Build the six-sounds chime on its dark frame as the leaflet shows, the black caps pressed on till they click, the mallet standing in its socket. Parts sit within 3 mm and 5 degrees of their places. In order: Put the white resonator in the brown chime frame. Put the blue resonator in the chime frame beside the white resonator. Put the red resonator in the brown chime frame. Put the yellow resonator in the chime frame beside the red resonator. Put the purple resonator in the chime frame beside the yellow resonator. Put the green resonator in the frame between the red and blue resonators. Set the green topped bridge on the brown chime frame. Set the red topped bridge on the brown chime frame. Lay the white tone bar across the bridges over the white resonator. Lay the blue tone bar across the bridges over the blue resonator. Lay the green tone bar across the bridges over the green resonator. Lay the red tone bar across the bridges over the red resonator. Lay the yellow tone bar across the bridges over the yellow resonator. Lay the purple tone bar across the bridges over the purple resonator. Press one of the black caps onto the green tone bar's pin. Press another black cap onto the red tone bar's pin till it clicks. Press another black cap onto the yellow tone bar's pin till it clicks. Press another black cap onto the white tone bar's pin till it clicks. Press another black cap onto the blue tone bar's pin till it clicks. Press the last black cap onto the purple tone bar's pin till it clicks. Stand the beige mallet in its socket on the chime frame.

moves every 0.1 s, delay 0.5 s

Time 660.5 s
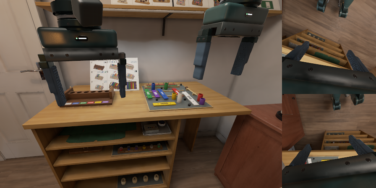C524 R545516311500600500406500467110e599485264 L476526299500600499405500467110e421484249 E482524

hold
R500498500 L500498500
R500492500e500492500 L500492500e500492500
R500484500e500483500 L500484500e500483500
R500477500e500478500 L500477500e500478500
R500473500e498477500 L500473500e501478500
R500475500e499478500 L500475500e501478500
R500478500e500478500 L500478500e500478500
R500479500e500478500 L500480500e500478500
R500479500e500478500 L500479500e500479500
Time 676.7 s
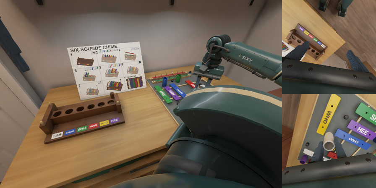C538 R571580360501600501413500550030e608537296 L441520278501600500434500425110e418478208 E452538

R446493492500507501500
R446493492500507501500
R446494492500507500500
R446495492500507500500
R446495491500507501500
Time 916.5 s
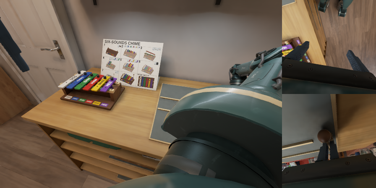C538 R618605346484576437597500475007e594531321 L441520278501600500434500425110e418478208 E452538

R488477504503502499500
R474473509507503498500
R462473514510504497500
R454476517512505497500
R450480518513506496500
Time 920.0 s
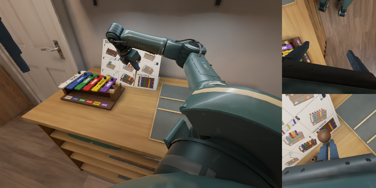C538 R491566390539584537571498430007e544534349 L441520278501600500434500425110e418478208 E452538

R485513505503501497500
hold
R499504501
hold
hold
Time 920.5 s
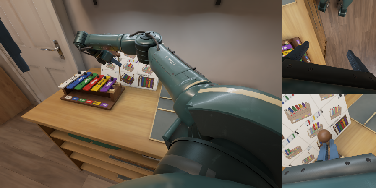C538 R468565398556569545564498423007e506525343 L441520278501600500434500425110e418478208 E452538

R500502499
R500504499
R500505499
R500506499501500500500
R501506500
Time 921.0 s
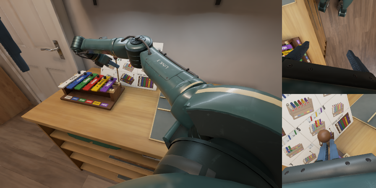C538 R464568399558567546563499422007e499528340 L441520278501600500434500425110e418478208 E452538

R501506500
R500506500
R499506500
R500506500
R500506500
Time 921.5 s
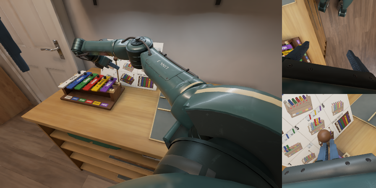C538 R464570399558566547563499422007e499529340 L441520278501600500434500425110e418478208 E452538

R500506500
R500506500
R500505500
R500506500
R500506500
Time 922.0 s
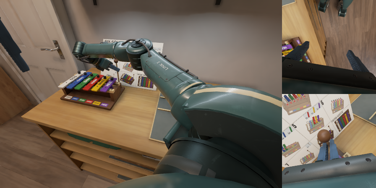C538 R464574399558566547563499422007e500530340 L441520278501600500434500425110e418478208 E452538

R500506500
R500506500
hold
hold
hold
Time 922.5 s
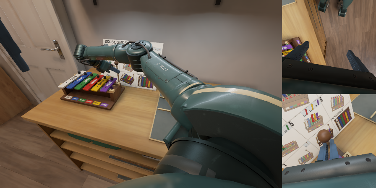C538 R464577399558566547563499422007e500532341 L441520278501600500434500425110e418478208 E452538

R499500500500499500510
R500500500500499500505
hold
hold
hold
hold
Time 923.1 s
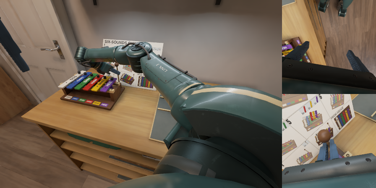C538 R464579399558566547563499422007e499533341 L441520278501600500434500425110e418478208 E452538

hold
hold
hold
hold
hold
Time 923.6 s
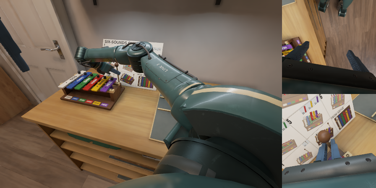C538 R464579399558566547564499423012e500533341 L441520278501600500434500425110e418478208 E452538

hold
hold
hold
hold
hold
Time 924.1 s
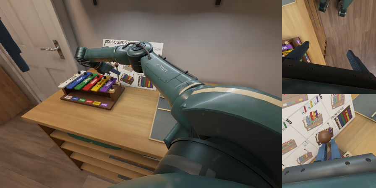C538 R464579399558566547564499423012e500533341 L441520278501600500434500425110e418478208 E452538

R499500500500500500514
hold
hold
hold
R500499500
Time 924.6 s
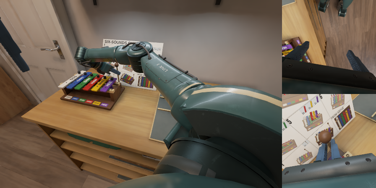C538 R464579399558566547564499423012e500533341 L441520278501600500434500425110e418478208 E452538

R495493496
R489485491
R481474485
R477466482
R477460482
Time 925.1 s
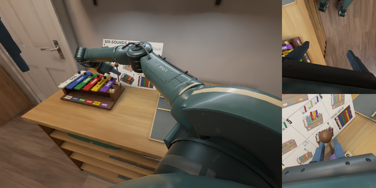C538 R464579399558566547564499423026e500533341 L441520278501600500434500425110e418478208 E452538

R479460483500501500500
R484466486
R489476490
R495488496
R498496499
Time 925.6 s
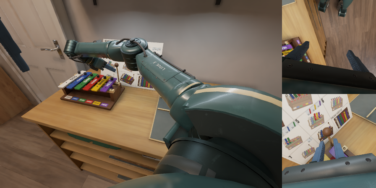C538 R459571394558566547564499423026e494528337 L441520278501600500434500425110e418478208 E452538

hold
hold
hold
hold
hold
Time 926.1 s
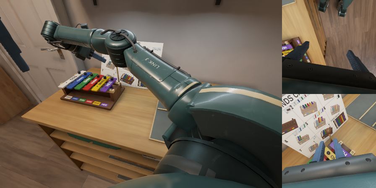C538 R450554387558566547563499423026e486522330 L441520278501600500434500425110e418478208 E452538

hold
hold
hold
hold
hold
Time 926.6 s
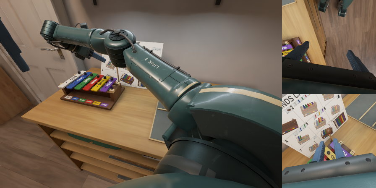C538 R450554387558566547563499423026e486522330 L441520278501600500434500425110e418478208 E452538

hold
hold
hold
hold
hold
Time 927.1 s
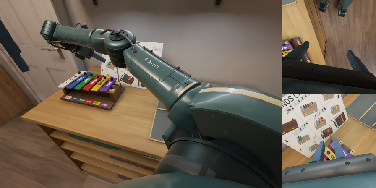C538 R450554387558566547563499423026e486522330 L441520278501600500434500425110e418478208 E452538

done
